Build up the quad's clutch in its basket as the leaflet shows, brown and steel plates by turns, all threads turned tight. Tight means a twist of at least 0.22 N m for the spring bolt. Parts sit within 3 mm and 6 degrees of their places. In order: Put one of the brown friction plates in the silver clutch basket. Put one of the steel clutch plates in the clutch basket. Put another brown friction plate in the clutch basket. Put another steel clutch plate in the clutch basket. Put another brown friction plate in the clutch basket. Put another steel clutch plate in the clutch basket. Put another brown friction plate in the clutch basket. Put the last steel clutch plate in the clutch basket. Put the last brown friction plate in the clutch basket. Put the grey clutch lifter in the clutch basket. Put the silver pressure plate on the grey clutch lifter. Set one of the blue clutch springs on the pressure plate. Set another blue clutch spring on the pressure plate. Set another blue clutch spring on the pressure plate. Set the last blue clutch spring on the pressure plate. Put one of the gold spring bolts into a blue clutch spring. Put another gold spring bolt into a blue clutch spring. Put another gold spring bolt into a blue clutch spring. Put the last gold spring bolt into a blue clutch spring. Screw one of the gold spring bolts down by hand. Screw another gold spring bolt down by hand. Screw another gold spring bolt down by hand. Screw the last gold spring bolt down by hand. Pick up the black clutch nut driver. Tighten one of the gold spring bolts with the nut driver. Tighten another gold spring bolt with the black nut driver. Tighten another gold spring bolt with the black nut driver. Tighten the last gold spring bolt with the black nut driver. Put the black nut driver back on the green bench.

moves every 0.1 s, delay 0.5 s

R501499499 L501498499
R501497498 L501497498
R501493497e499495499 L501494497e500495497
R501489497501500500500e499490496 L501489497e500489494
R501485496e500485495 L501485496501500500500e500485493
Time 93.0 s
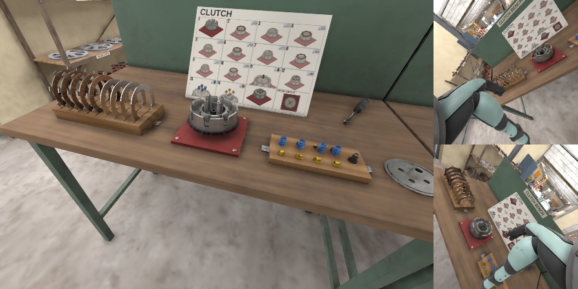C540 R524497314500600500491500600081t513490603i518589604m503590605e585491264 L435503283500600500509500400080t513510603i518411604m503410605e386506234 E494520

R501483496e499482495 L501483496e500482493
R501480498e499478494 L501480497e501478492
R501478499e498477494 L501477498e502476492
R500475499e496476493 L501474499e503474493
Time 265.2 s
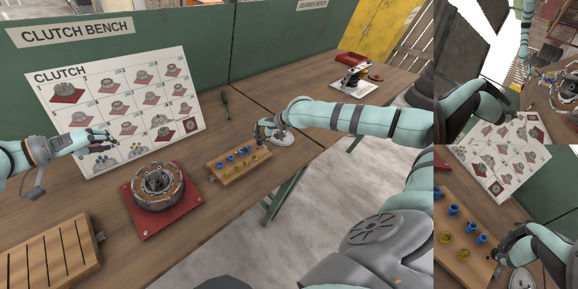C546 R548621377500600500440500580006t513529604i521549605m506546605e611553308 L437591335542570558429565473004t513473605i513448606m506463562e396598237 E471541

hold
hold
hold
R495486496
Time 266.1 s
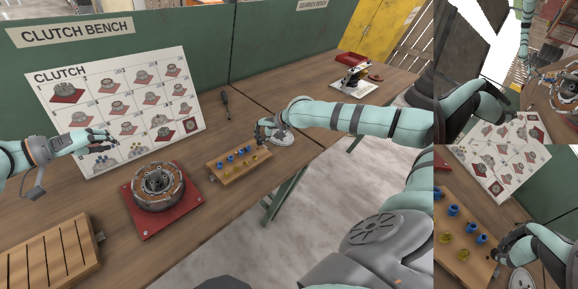C546 R548621377500600500440500580006t513529604i520549605m506546605e611553308 L437591335542570558429565473004t513473605i513448606m506463562e396598237 E471541

R461480476
R459483475
R458486475501500500500
R458489474
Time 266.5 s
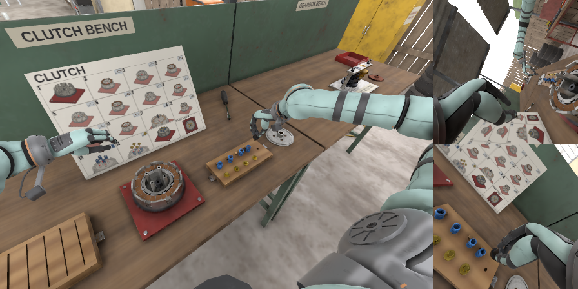C546 R541609372500600500440500580006t513529604i520549605m506546605e610547308 L436591335542570558429565473004t513473605i513448606m506463562e396598237 E471541

R458491473
R458493473
R457494473
R457496473500500501500
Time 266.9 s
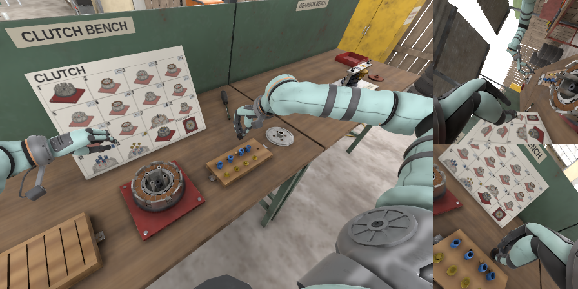C546 R524600362500600500441500580006t513529604i520549605m506546605e606550313 L437591335542570558429565473004t513473605i513448606m506463562e396598237 E471541

R457498474
R458499474
R458501473
R459503474
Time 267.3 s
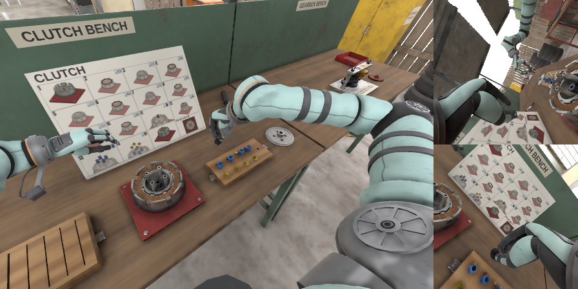C546 R505597351500600501441499580006t513529604i520549605m506546605e593558324 L437591335542570558429565473004t513473605i513448606m506463562e396598237 E471541

R463505476
R468508479
R475512483
R482513487
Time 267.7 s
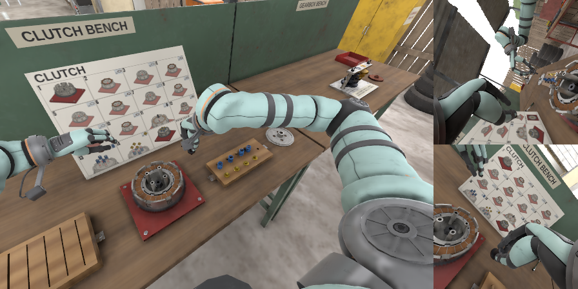C546 R486596340500600501441499580006t513529604i520549605m506546605e574563333 L437591335542570558429565473004t513473605i513448606m506463562e397598237 E471541

R491509493
R498504498
R501501499
R501500499
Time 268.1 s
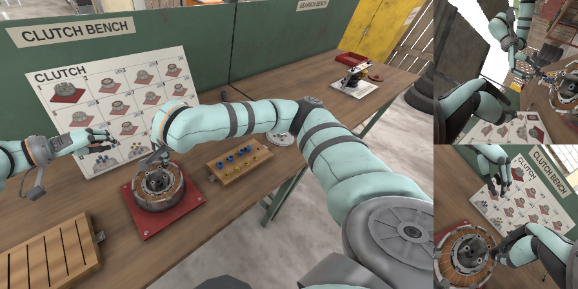C546 R469599330500600501441499581006t513529604i520549605m506546605e554565336 L437591335542570558429565473004t513473605i513448606m506463562e397598237 E471541

Rt501509497
hold
hold
hold
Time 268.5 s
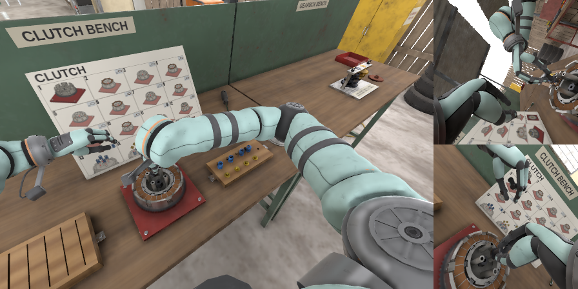C546 R464604327500600501441499580006t513529604i520549605m506546605e548569335 L437591335542570558429565473004t513473605i513448606m506463562e397598237 E471541

hold
R502498500
hold
hold
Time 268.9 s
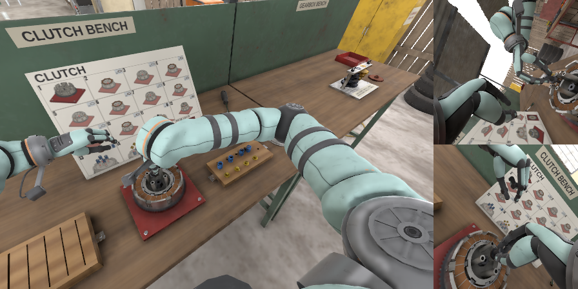C546 R464604327500600501441499580006t513529604i520549605m506546605e548569335 L437591335542570558429565473004t513473605i513448606m506463562e397598237 E471541

R501499499
hold
hold
hold
hold
